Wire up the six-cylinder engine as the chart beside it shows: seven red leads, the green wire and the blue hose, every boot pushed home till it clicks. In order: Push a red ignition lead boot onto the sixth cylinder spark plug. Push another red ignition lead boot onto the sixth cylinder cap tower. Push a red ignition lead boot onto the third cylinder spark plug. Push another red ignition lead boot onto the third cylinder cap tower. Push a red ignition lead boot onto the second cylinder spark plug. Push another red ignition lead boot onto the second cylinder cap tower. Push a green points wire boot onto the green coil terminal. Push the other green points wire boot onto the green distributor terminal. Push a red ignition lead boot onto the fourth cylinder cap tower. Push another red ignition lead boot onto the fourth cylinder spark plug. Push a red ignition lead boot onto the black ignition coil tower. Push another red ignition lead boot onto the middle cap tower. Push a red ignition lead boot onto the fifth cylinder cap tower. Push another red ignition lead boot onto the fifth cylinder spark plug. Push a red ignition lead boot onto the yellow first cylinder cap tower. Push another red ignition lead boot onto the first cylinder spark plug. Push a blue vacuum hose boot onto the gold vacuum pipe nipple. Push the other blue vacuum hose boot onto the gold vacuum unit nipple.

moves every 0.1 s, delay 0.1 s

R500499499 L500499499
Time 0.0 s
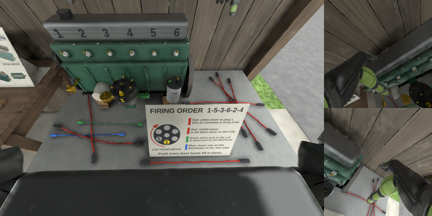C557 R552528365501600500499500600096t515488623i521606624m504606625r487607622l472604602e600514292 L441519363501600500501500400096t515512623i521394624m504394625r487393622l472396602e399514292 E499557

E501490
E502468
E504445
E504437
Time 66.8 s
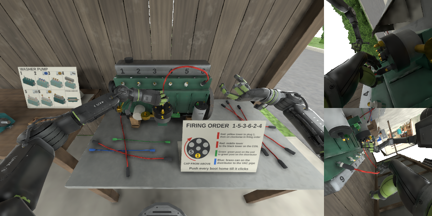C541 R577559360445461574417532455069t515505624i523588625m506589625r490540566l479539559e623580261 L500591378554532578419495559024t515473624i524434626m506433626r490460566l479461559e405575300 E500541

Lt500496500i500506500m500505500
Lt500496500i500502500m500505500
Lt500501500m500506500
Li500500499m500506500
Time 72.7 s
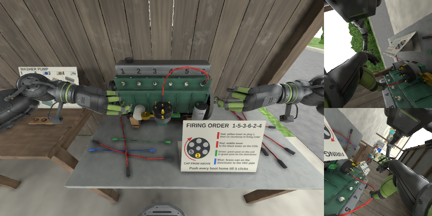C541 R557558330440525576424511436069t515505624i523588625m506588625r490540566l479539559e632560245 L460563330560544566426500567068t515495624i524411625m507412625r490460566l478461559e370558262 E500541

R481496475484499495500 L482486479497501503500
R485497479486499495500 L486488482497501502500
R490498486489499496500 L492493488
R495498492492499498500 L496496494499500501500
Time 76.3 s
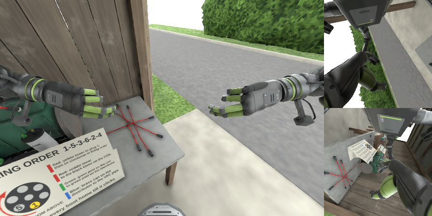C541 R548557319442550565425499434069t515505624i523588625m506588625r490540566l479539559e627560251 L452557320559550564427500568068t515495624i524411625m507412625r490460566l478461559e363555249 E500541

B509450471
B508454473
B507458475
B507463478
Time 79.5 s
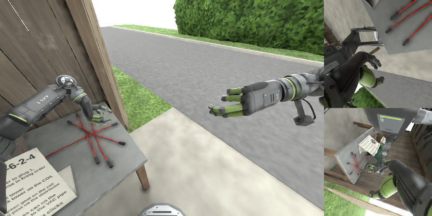C541 R548557319442550565425500434069t515505624i523588625m506588625r490540566l479539559e631560250 L429602350579555528507447584032t515476624i524430625m506430625r490460566l479461560e384566284 E500541

L486521517509514508500
L487520516509514508500
L487519516510515508500
L488519516510515508500
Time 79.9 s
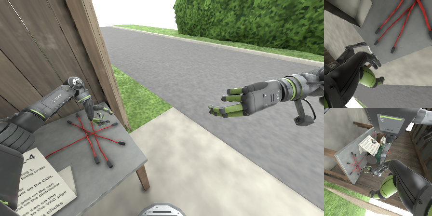C541 R548557319442550565425500434069t515505624i523588625m506588625r490540566l479539559e631560250 L423612357578560517531438572032t515477624i524430625m506430625r490460566l479461560e390567291 E500541

L488518516510515508500
L488517515510515508500
L489516514510515508500
L490515513510515508500
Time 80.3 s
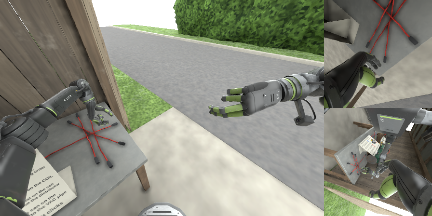C541 R548557319442550565425500434069t515505624i523588625m506588625r490540566l479539559e631560250 L418620364574566508553434553032t515477624i524430625m506430625r490460566l479461560e397567296 E500541

L490514513509514508500
L490514512509514508500
L491514511509515508500
L491513510509515507500
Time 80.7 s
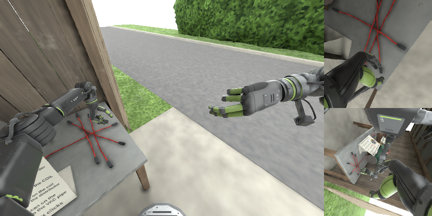C541 R548557319442550565425500434069t515505624i523588625m506588625r490540566l479539559e631560250 L414627369567574502570435530032t515477624i524430625m506430625r490460566l479461560e401567299 E500541

L491512510509515507500
L492512510509515507500
L493512509510515508500
L493511508510515508500
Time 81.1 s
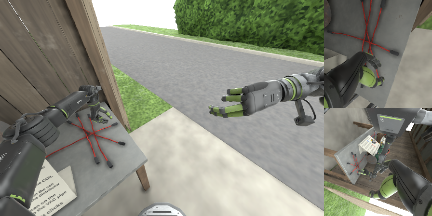C541 R548557319442550565425500434069t515505624i523588625m506588625r490540566l479539559e631560250 L410634374559581497581441504032t515477624i524430625m506430625r490460566l479461560e402569300 E500541

L492511507509515507500
L493511507509515507500
L494510507509515507500
L494509506509514507500
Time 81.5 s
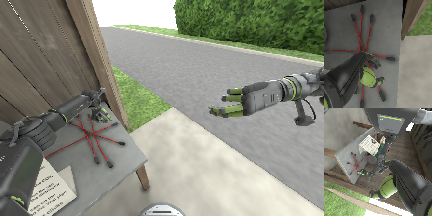C541 R548557319442550565425500434069t515505624i523588625m506588625r490540566l479539559e631560250 L406639377549587496584451477032t515477624i524430625m506430625r490460566l479461560e400571298 E500541

L494509505509514507500
L495510504509515507500
L496509505509515507500
L496509504509515507500
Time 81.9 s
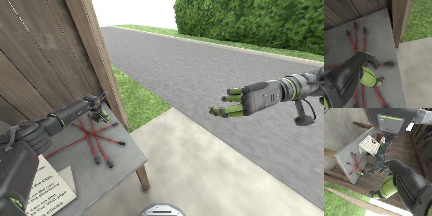C541 R548557319442550565425500434069t515505624i523588625m506588625r490540566l479539559e631560250 L404644380539592497581464453032t515477624i524430625m506430625r490460566l479461560e397573295 E500541

L496509503510515507500
L497509503510515507500
L497509502509515507500
L498509501509515507500
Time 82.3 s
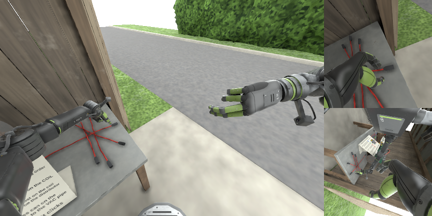C541 R548557319442550565425500434069t515505624i523588625m506588625r490540566l479539559e631560250 L402648382529596503570481432032t515477624i524430625m506430625r490460566l479461560e394575292 E500541

L499509501509515507500
L500509500508514506500
L500508500508513506500
L499507499506510505500
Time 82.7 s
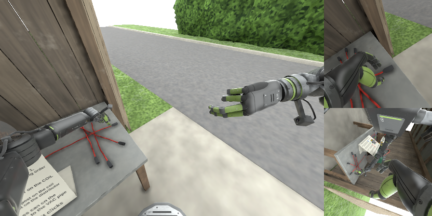C541 R548557319442550565425500434069t515505624i523588625m506588625r490540566l479539559e631560250 L401653383520598509555496416032t515477624i524430625m506430625r490460566l479461560e391577288 E500541

L501505499505507503500
L501502499
L500501499501501500500
hold
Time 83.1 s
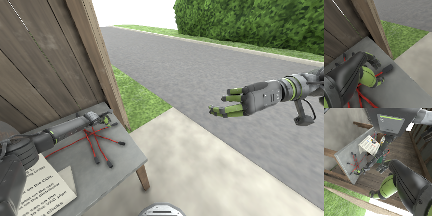C541 R548557319442550565425500434069t515505624i523588625m506588625r490540566l479539559e631560250 L401655383517598513547504412032t515477624i524430625m506430625r490460566l479461560e390579287 E500541

L500499499500500500500
L501499500
L505505507500497500500
L509512514500495500500
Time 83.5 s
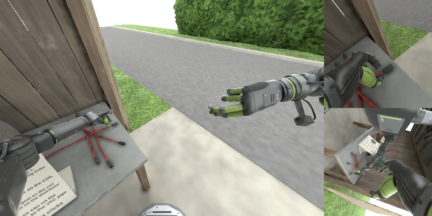C541 R548557319442550565425500434069t515505624i523588625m506588625r490540566l479539559e631560250 L401655384517598513547504412032t515477624i524430625m506430625r490460566l479461560e390579287 E500541

L510516514500494500500
L507514510500494501500
L504511505500495501500
L502508501
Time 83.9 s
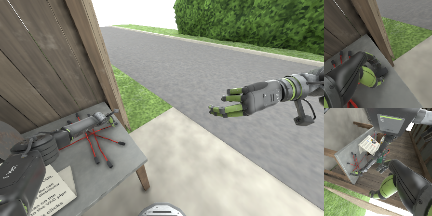C541 R548557319442550565425499434069t515505624i523588625m506588625r490540566l479539559e631560250 L405662389515598514554503416032t515477624i524430625m506430625r490460566l479461560e399583292 E500541

L501504500500499500500
hold
hold
hold
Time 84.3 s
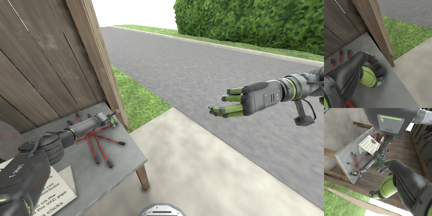C541 R548557319442550565425500434069t515505624i523588625m506588625r490540566l479539559e631560250 L405664390515598514556503417032t515477624i524430625m506430625r490460566l479461560e402585294 E500541

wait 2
L500500499
L500501499
L500502499
L500502499
L500499499
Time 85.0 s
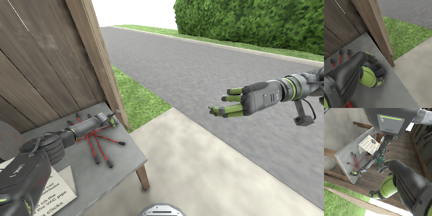C541 R548557319442550565425500434069t515505624i523588625m506588625r490540566l479539559e631560250 L405664390515598514556503417032t515477624i524430625m506430625r490460566l479461560e403585294 E500541

hold
L499499499m501499500
hold
hold
hold
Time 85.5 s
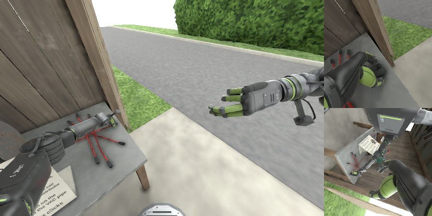C541 R548557319442550565425499434069t515505624i523588625m506588625r490540566l479539559e631560250 L405664390515598514556503417033t515477624i524430625m507429625r490460566l479461560e403585294 E500541

Lt500495500i500504500m500504500
hold
Lt500495500i500504500m499505500
Lt500496500i500504500m500505500
Lt500496500i500504500
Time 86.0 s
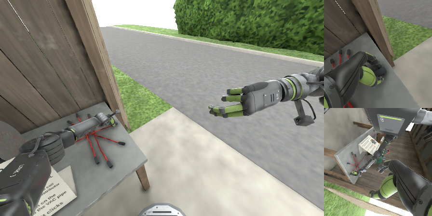C541 R548557319442550565425500434069t515505624i523588625m506588625r490540566l479539559e631560250 L405664390515598514556503417023t515472624i524434625m506434625r490460566l479461560e402585294 E500541

Lt500496500i500504500m500504500
Lt500496500i500504500m500505500
Lt500501500i500499500m500502500
Lt501493498i499503499m500502499r500500499l500500499
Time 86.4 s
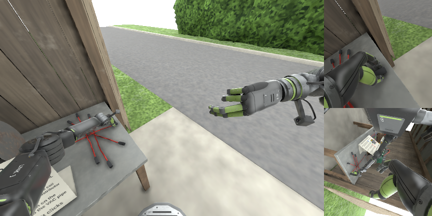C541 R548557319442550565425500434069t515505624i523588625m506588625r490540566l479539559e631560250 L405664390515598514556503417017t515470625i524438626m507438626r490460566l479461560e402585294 E500541

Lt501485495i499506498m499505497r500500497l500500497
Lt502480493i499509497m499507496l501500497
Lt502482494m499508497r500500497
L500499499r500500497l501499497
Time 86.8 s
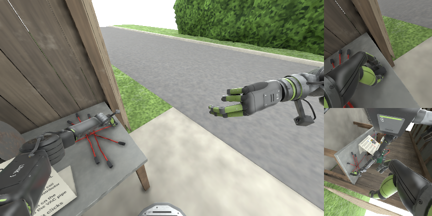C541 R548557319442550565425499434069t515505624i523588625m506588625r490540566l479539559e631560250 L405664390515598514556503417015t515467624i524438625m506438625r490460564l479461557e402585294 E500541

hold
Lr500500497l500500498
Lr500500497l500500498
hold
Lr500499497l500499498
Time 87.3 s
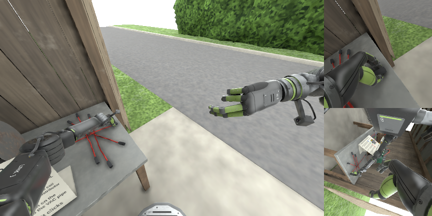C541 R548557319442550565425500434069t515505624i523588625m506588625r490540566l479539559e631560250 L405664390515598514556503417015t515468624i524438625m506438625r491460560l479460554e403585294 E500541

hold
R499500499t500509500i500493500m500493500 L500497498t502481494i498509497m500509497
R497502500t500514500i500488500m500488500 L501488497503503498500t502480493i498510497m500509496r499499499l500499499
R493506500500499500500t500513500i500488500m500488500 L503476495506507496500
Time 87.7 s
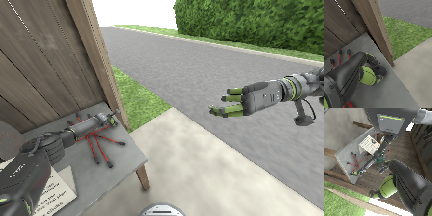C541 R548557319442550565425499434065t515507624i523587625m506587625r490540566l479539559e631560250 L405664390515598514556503417015t515468624i524438625m506438625r491459557l479459552e402585294 E500541

R486514502499497500500t500506500 L507467491508510494500r499499499
R481520504498494499500t500505500i500498500m500498500r500500499 L511463487510512492500
R477525506498493499500t500502500i500496500m500496500r501500500 L514462483511513491500
R474528506498493499500t500503500m500496500r500500501 L517462480511514491500
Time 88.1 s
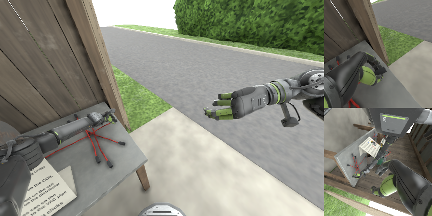C541 R543563320440551561428499430041t515519624i523575625m506575625r490540566l479539559e629563255 L408652387525594522545509411014t515467624i524438625m507438625r490458556l478458551e390580286 E500541

R471531506498492499500t500503500m500498500r499500500 L520460477510514491500
R471531505498493499500t501512498i500494499m500495499r499500498l500500498 L520460476510513491500
R470532505498494499500t500503500i500497500m500498500r500500499l500499500 L521459474510513490500
R470532505498494499500t500498500i500501500m500500501r500500501l500500501 L522460472510513490500
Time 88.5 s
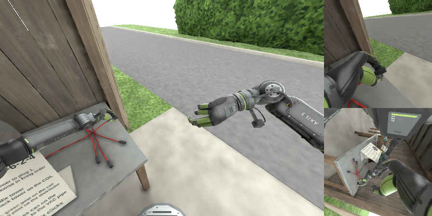C541 R531577323434554552437497423031t515525624i523570625m506571625r490540566l479539559e623572267 L417635378542586530528519406014t515467624i524438625m507438625r490458556l478458551e378574274 E500541

R470532504499495499500 L523460472510513490500
R471531504499495499500t500497501m500501500 L523462471509513490500
R471530504499496498500 L523461471509512490500
R472530503499496498500 L522461470509512491500
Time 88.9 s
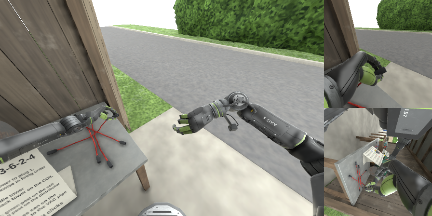C541 R517591325431556545443496418033t515523624i523571625m506571626r490540566l479539560e615580277 L427618367559574532514530406014t515467624i524438625m507438625r490458556l478458551e372566264 E500541

R472529502499496499500 L523461469509512491500
R473528502500497499500 L523462469509512490500
R473528502500498499500 L523463469509512490500
R474526502500498499500 L522463470509512490500
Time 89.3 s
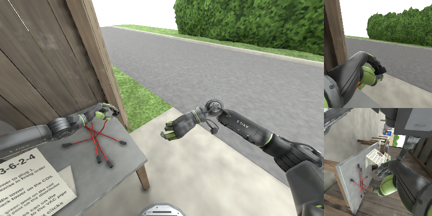C541 R505605327429558540448496414034t515523625i523571625m506571625r490540566l479539560e605587284 L437601354574560530503542409014t515467624i524438625m507438625r490458556l478458551e368556256 E500541

R474526501499498499500 L522462469509512490500
R474526501499498499500 L522462469509512489500
R475525500500499499500 L522463469509512489500
R475524500501499498500 L521463469509512490500
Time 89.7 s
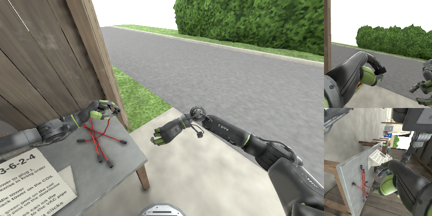C541 R493617328429560537451496413034t515523625i523571625m506571625r490540566l479539560e595593289 L446584341587544523495554416014t515467624i524438625m507438625r490458556l478458551e367555249 E500541

R476523500 L521463469510511489500
R476522500500500499500 L520464469510511489500
R477521500500500498500 L519466470510512489500
R478521499 L518466471510512488500
